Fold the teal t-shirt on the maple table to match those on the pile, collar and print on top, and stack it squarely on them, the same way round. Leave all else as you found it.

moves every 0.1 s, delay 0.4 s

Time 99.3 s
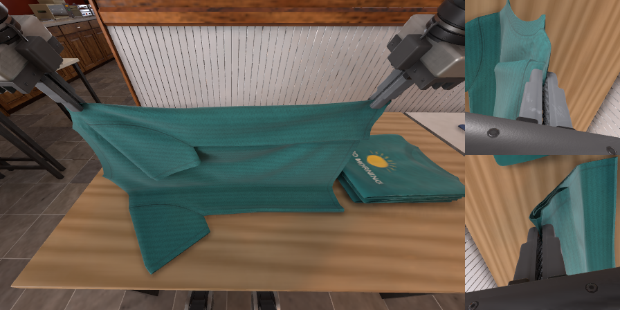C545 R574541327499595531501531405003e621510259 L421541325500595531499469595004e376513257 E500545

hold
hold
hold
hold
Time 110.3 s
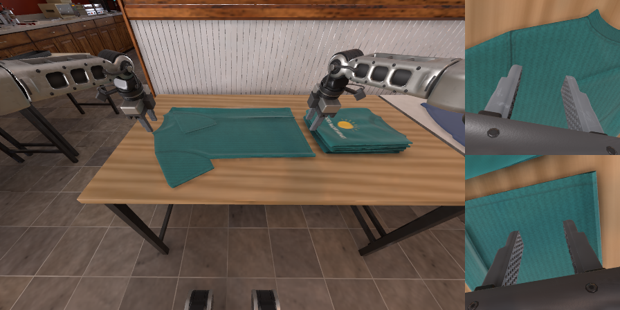C545 R573586375500598521499521402045e593524295 L426586373500598521501479598045e404524294 E500545

R501509492496500500500 L515505479497500500500
R500509492496500500500 L515506478497500500500
R501508492496500500500 L515507479496500500500
R501509493496500500500 L515508479496500500500
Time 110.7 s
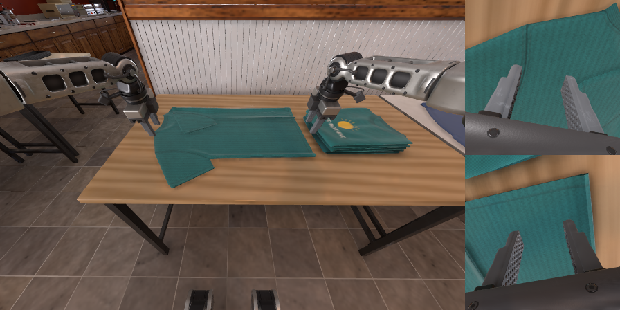C545 R574588373500599517499517401045e594524295 L430587367500598518501482598045e402523293 E500545

R501510494496500500500 L514508479497500499500
R500510494496500500500 L513509479497500499500
R500509495497500500500 L513509479496500500500
R501509495498500500500 L514510479496500500500
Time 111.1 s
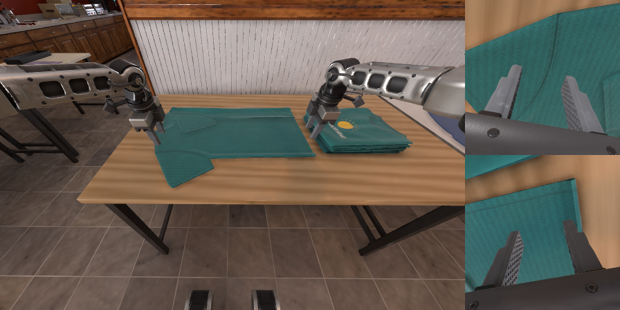C545 R574591369500599511500511401045e594526295 L437589358499599513500487599045e399523291 E500545

R502510495498500500500 L513510479497500500500
R501511495498500500500 L512511479497500500500
R500511495498499500500 L511512480497500500500
R500511496498499500500 L511514480497500500500e500501500
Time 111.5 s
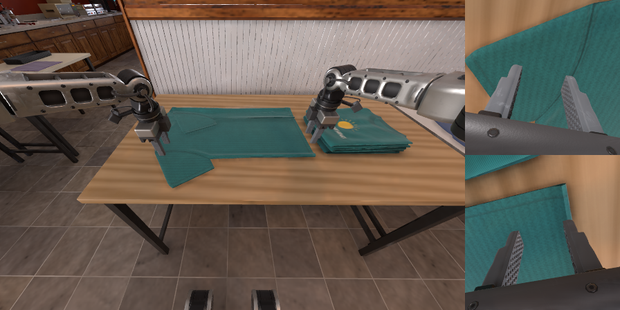C545 R574596367500600506499506400045e593528295 L443593349500600508500492600045e398524290 E500545

R501510496498500500500 L511514480
R501510497 L510513482498500500500
R501509497499500500500 L508513484
R501507498499500500500 L506510487498500500500
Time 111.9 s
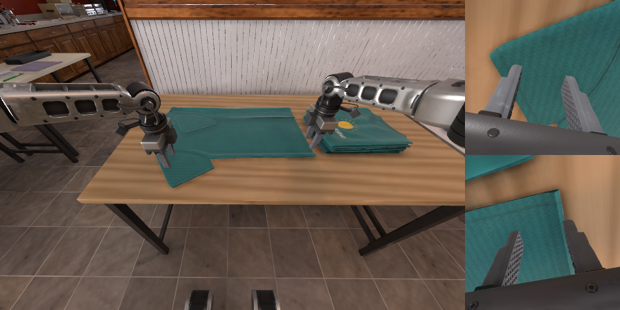C545 R574600365500600503500503400045e593530295 L448598340500600504501496600045e398525290 E500545

R500505499499500500500 L504507491
L502504495
L501502498
R500500500
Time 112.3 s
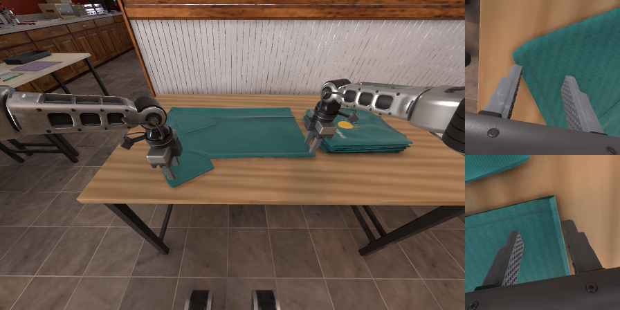C545 R575604363500600501500501400045e593532295 L452604332499600502501498600045e398526290 E500545

hold
hold
R500502500 L500501501
R501504500 L499504501
R501506499 L499507501
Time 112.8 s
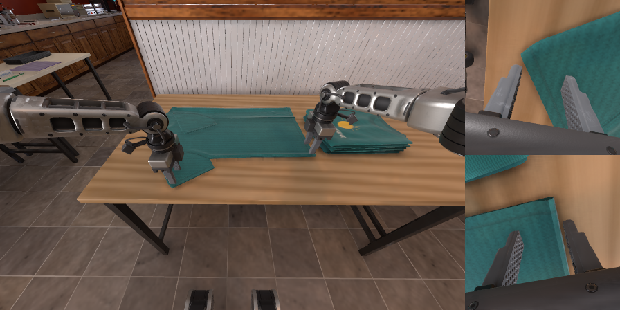C545 R575605363500600500500500400045e593532296 L453605330499600500500500600045e398527290 E500545

R501508499 L499508500
R502509499 L499509500
R502510499 L499510501
R502510499 L499510501
R501509499 L499508501
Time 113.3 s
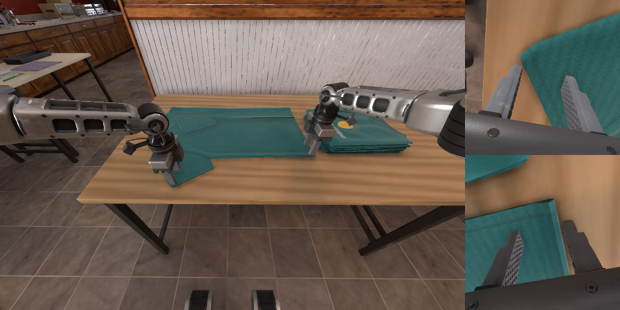C545 R575607363500600500500500400045e593533296 L453607331500600500500500600045e398528290 E500545

R501506500 L499506500
R501504500 L499505500
hold
R500502500
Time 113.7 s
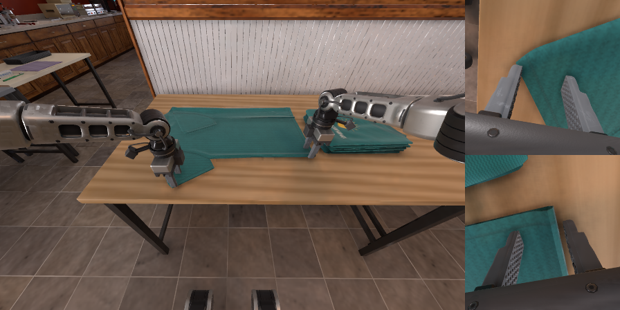C545 R576611363500600500500500400045e592535296 L452611331499600500500500600045e398530291 E500545

R500502500499500500496 L499502500499500500497
hold
L500502500
hold
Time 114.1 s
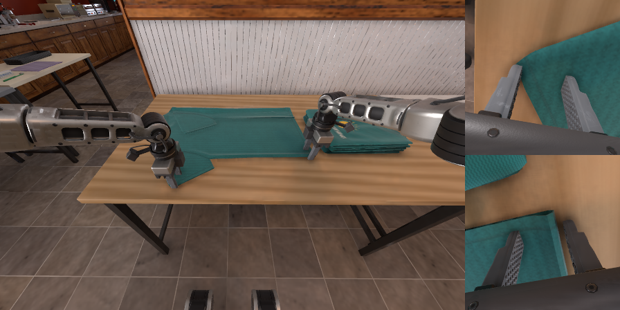C545 R576613363500600501500501400045e592536296 L452613331500600501500499600045e398531291 E500545

hold
hold
hold
hold
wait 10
